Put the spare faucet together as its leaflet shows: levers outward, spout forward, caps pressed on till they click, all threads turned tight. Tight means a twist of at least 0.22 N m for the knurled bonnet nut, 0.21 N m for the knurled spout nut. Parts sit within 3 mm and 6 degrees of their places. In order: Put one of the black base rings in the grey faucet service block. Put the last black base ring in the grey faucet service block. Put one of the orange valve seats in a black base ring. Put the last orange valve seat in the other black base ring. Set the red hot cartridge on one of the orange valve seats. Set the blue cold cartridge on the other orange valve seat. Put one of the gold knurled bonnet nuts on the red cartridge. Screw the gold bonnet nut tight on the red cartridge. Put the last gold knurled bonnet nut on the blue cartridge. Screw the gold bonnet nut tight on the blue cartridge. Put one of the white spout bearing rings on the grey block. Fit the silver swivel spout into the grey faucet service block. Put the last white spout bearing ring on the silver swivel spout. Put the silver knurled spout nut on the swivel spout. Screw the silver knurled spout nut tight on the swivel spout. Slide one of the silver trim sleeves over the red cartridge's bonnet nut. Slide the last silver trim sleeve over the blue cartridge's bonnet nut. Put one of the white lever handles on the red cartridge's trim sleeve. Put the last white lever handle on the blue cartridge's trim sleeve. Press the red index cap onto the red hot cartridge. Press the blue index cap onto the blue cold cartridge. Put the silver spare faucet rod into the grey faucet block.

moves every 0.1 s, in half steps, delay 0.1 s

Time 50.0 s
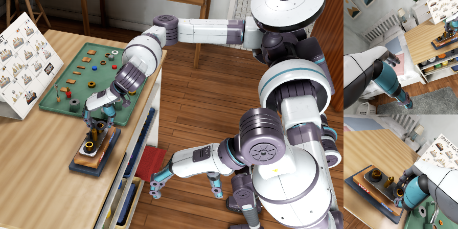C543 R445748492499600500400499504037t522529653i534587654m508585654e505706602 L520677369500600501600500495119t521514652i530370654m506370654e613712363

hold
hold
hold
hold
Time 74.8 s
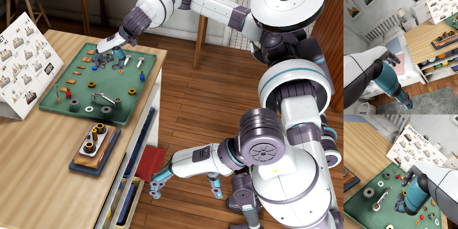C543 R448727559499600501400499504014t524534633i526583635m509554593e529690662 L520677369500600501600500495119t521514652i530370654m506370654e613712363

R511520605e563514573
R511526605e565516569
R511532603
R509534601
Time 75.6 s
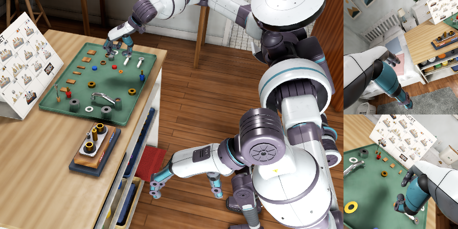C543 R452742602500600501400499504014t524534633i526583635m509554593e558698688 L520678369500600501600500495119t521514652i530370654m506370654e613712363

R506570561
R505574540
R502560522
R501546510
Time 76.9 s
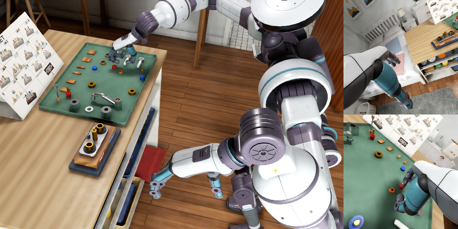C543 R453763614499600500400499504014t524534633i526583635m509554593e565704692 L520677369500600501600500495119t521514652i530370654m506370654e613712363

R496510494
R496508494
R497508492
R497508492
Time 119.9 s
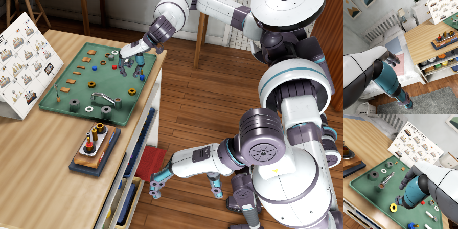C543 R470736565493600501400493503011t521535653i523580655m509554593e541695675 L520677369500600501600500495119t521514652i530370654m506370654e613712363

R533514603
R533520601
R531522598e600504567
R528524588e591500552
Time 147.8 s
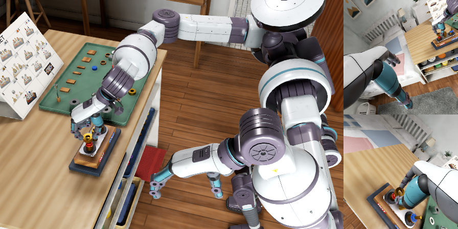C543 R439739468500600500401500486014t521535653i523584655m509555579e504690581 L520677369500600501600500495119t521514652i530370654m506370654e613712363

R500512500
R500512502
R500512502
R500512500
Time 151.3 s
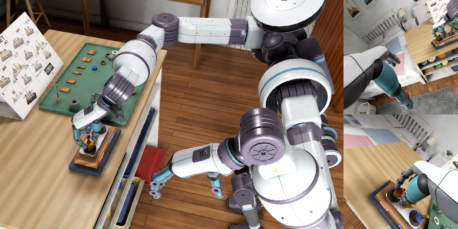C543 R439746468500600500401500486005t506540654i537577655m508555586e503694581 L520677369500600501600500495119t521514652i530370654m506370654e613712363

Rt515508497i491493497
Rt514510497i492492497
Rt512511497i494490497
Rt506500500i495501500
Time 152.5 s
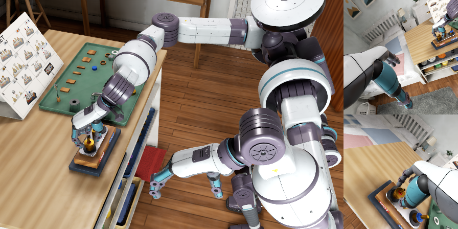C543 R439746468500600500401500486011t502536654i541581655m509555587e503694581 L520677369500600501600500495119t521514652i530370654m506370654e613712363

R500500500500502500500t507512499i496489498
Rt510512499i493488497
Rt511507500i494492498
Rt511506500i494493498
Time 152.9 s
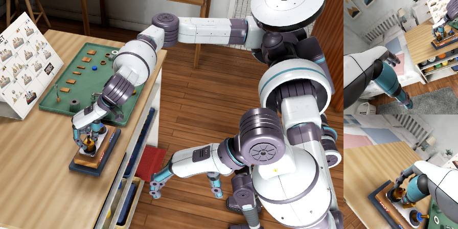C543 R439746468500600500401500487000t502544653i541574654m509555587e503694581 L520677369500600501600500495119t521514652i530370654m506370654e613712363

Rt512505500i494494498
Rt513506499i492494497
Rt515506498i492494497
Rt515507498i491494497
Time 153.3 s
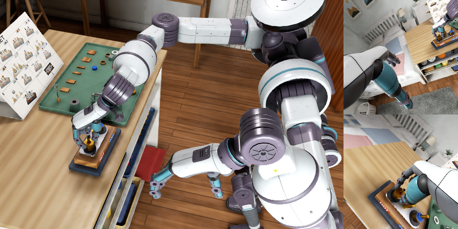C543 R439746468500600500401500487007t506539653i536578655m509555587e503694581 L520677369500600501600500495119t521514652i530370654m506370654e613712363

Rt515509497i492492497
Rt514511497i493491497
hold
Rt504499500i496502500
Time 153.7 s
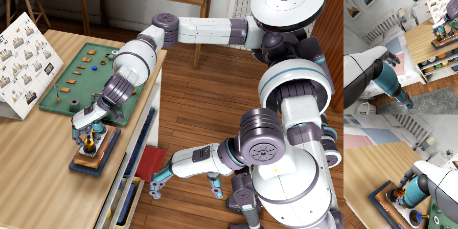C543 R439746468500600500401500487014t518534654i525583655m509555587e503694581 L520677369500600501600500495119t521514652i530370654m506370654e613712363

Rt502496499i499505500
Rt500496499
Rt494498500i507502500
Rt486503500i514497500
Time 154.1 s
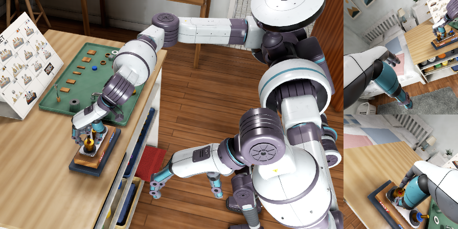C543 R439746468500600500401500487020t521531653i523587655m509555587e503694581 L520677369500600501600500495119t521514652i530370654m506370654e613712363

Rt481508500i518492500
Rt484511500i515490500
Rt493511500i506490499
Rt503512499i497489498
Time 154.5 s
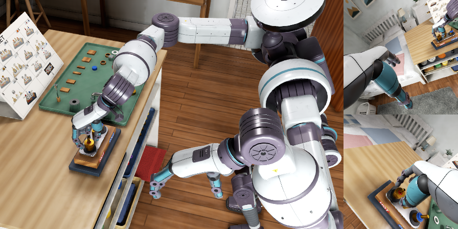C543 R439746468500600500401500487009t501538653i543579655m509555587e503694581 L520677369500600501600500495119t521514652i530370654m506370654e613712363

Rt510513499i493488497
Rt511508500i494492498
Rt511507500i495493498
Rt511506500i494493498
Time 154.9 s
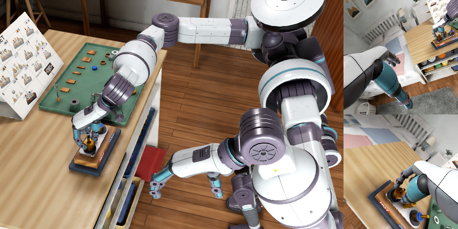C543 R439746468500600500401500487002t503543653i540575654m509555587e503694581 L520677369500600501600500495119t521514652i530370654m506370654e613712363

Rt512506499i493494497
Rt514506498i492494497
R500502500t515507498i491494497
Rt515508497i491493497
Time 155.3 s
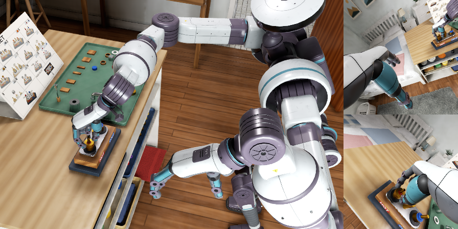C543 R439746468500600500401500487008t508538653i535579655m509555587e503694581 L520677369500600501600500495119t521514652i530370654m506370654e613712363

Rt514510497i492492497
Rt512511497i494490497
Rt505500500i496501500
Rt502497500i498504500
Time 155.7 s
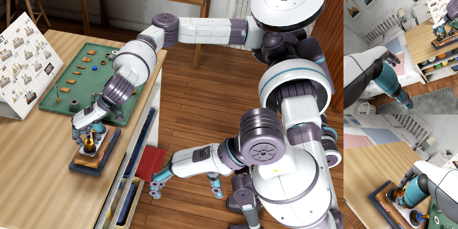C543 R439746468500600500401500487014t520534654i524583655m509555587e503694581 L520677369500600501600500495119t521514652i530370654m506370654e613712363

Rt501496499i500505500
Rt497497499i504503499
Rt489500500i511500500
Rt482506500i517494500
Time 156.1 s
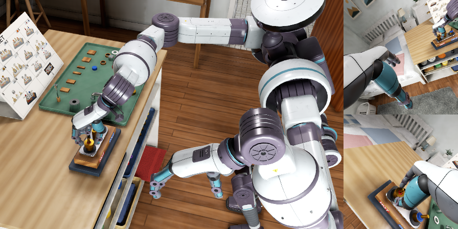C543 R439746468500600500401500487020t520531653i525587654m509555587e503694581 L520677369500600501600500495119t521514652i530370654m506370654e613712363

Rt482510500i517490500
Rt489511500i510490500
Rt500512500i501490499
Rt508513500i494488498
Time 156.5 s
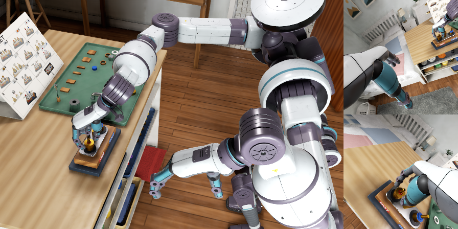C543 R439746468500600500401500487006t500540653i544578655m509555587e503694581 L520677369500600501600500495119t521514652i530370654m506370654e613712363

Rt510512499i493488497
Rt511507500i495492498
Rt511506499i494493497
Rt512505499i493494497
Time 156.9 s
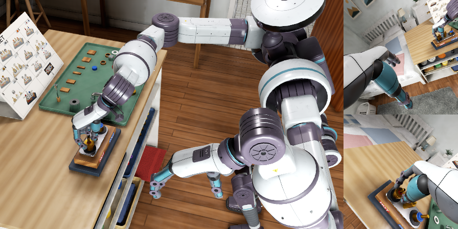C543 R439746468500600500401500487001t503543653i540574655m509555587e503694581 L520677369500600501600500495119t521514652i530370654m506370654e613712363

Rt514506498i492494497
Rt515507498i492494497
Rt515508498i491493497
Rt515510497i492492497
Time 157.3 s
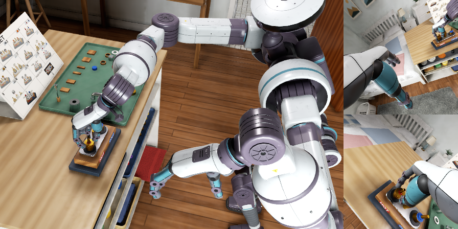C543 R439746468500600500401500487010t510537653i533580655m509555587e503694581 L520677369500600501600500495119t521514652i530370654m506370654e613712363

Rt513511497i493490497
Rt511512497i496489497
Rt504499500i497502500
Rt501496500i499505500
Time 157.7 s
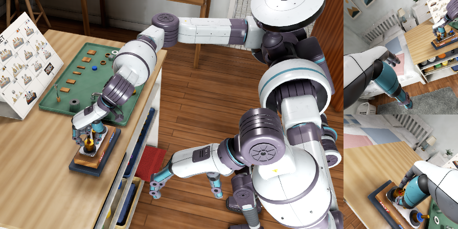C543 R439746468500600500401500487015t522533654i523583655m509555587e503694581 L520677369500600501600500495119t521514652i530370654m506370654e613712363

Rt497497499i501505500
Rt491499499i508501499
Rt484504500i515496500
Rt481509500i518491500
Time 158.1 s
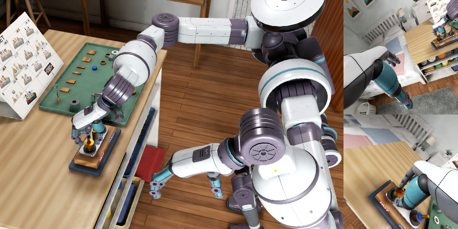C543 R439746468500600500401500487020t516531653i528587654m509555587e503694581 L520677369500600501600500495119t521514652i530370654m506370654e613712363

Rt486511500i513490500
Rt496511499i505490499
Rt505512499i496489498
Rt510512499i493488497
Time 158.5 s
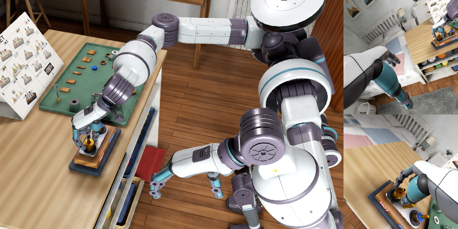C543 R439746468500600500401500487003t501542653i543576654m509555587e503694581 L520677369500600501600500495119t521514652i530370654m506370654e613712363

Rt511507500i494492498
Rt511506500i495493498
Rt512506500i494494498
Rt512506499i493494497
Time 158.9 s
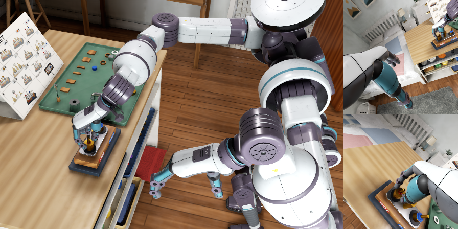C543 R439746468500600500401500487003t504542653i539575655m509555587e503694581 L520677369500600501600500495119t521514652i530370654m506370654e613712363

Rt513507498i492494497
Rt514507497i491494497
Rt515509497i492493497
Rt514510497i493491497
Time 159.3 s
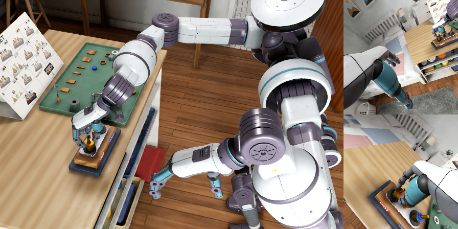C543 R439746468500600500401500487011t512536653i530581655m509555587e503694581 L520677369500600501600500495119t521514652i530370654m506370654e613712363

Ri495490497
Rt504499500i496502500
Rt502496500i499505500
Rt501495499i501505500
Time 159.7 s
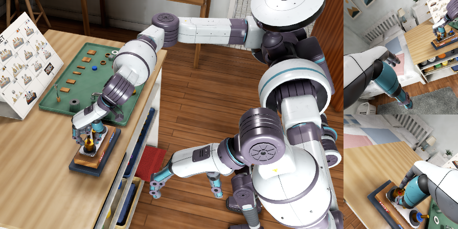C543 R439746468500600500401500487015t520534654i523584655m509555587e503694581 L520677370500600501600500495119t521514652i530370654m506370654e613712363

Rt496497500i505503500
Rt487501500i512499500
Rt481507500i517493500
Rt482511500i516490500
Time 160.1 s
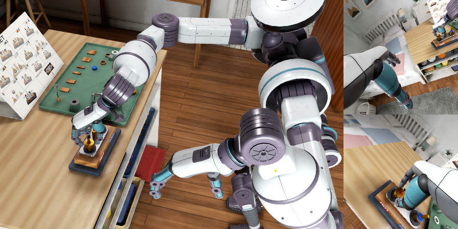C543 R439746468500600500401500487019t513531653i531586655m509555587e503694581 L520677369500600501600500495119t521514652i530370654m506370654e613712363

Rt491511500i508490500
Rt502512500i499489499
Rt510513499i494488497
Rt512508500i494491498
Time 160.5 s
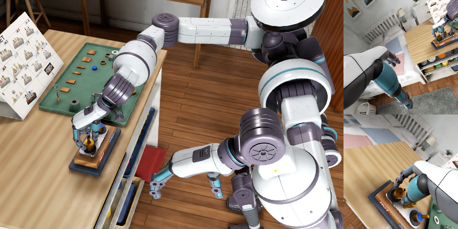C543 R439746468500600500401500487001t501543653i541574654m509555587e503694581 L520677369500600501600500495119t521514652i530370654m506370654e613712363

hold
Rt511506500i495494498
Rt511506499i493494497
Rt513506498i492495497
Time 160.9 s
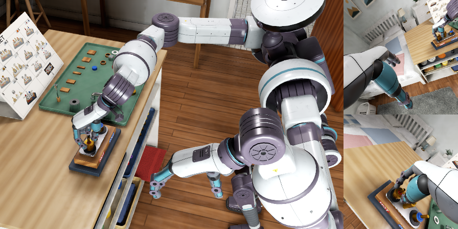C543 R439746468500600500401500487003t505542654i539575655m509555587e503694581 L520677369500600501600500495119t521514652i530370654m506370654e613712363

R500502500t514506498i491495497
Rt515508497i492493497
Rt514509497i492492497
Rt513511497i494491497
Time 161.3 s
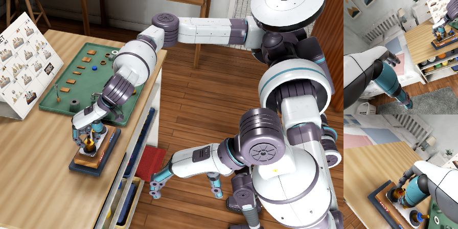C543 R439746468500600500401500487012t514536654i529581655m509555587e503694581 L520677369500600501600500495119t521514652i530370654m506370654e613712363

Rt506499500i495502500
Rt503498500i497503500
Rt501496500i499505500
Rt498497500i502504500
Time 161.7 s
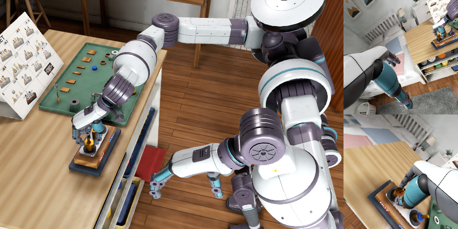C543 R439746468500600500401500487017t521533654i523585655m509555587e503694581 L520677369500600501600500495119t521514652i530370654m506370654e613712363

Rt491499500i510501500
Rt483505500i516495500
Rt481510499i518490499
Rt487511499i511490499
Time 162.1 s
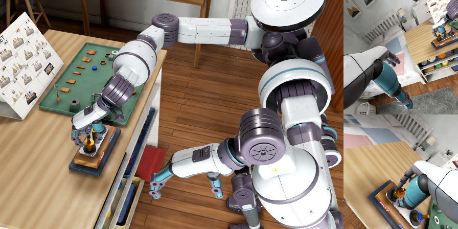C543 R439746468500600500401500487017t509533654i536585655m509555587e503694581 L520677369500600501600500495119t521514652i530370654m506370654e613712363

Rt498511499i503490499
Rt507512500i496489499
Rt510512500i493488498
Rt511507500i494492498
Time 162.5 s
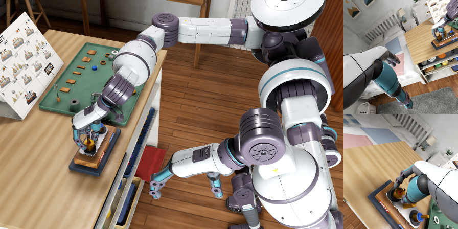C543 R439746468500600500401500487001t502543653i542574654m509555587e503694581 L520677369500600501600500495119t521514652i530370654m506370654e613712363

Ri494493498
Rt512505499i494494497
Rt513506499i493494497
Rt515506498i492494496
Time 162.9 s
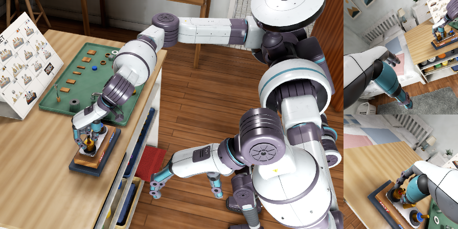C543 R439746468500600500401500487004t505541653i538576655m509555587e503694581 L520677369500600501600500495119t521514652i530370654m506370654e613712363

Rt515507498i491493497
Rt515509497i491492497
Rt514511497i493491497
Ri495490497
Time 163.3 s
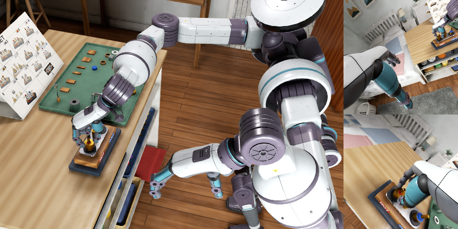C543 R439746468500600500401500487013t515535654i528582655m509555587e503694581 L520677369500600501600500495119t521514652i530370654m506370654e613712363

Rt504499500i496502500
Rt502496499i498505500
Rt500496499i501505500
Rt494498500i507502500
